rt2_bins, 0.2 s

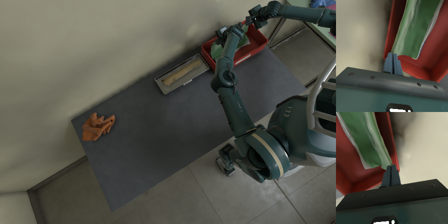R 656 -285 144, 49 1 -87, 87 0 49, 2. L 650 -67 143, 49 -1 -87, -87 1 -49, 2. Base. Camera 129 479 1133, 30 -8 -95, -51 -85 -9

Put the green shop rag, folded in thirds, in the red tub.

0 137 128 118 128 119 129 254 136 128 118 128 119 128 251 128 128 128
